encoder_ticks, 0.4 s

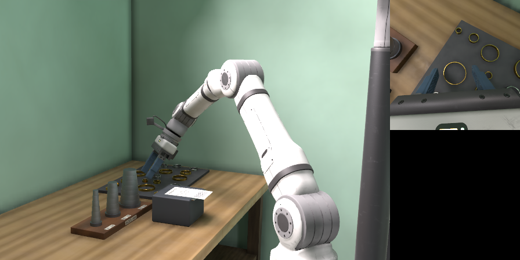R joints 42 40 78 39 62 80, 622 -348 67, 44 35 -83, 62 -78 0, 68. Torso joints 359. Base. Camera -77 1003 465, 36 -92 -17, -93 -37 2
2531,2500,2937,2487,2756,2962,68,359,0,0,2048

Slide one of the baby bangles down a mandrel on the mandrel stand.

2526,2508,2934,2486,2762,2946,68,359,0,0,2048
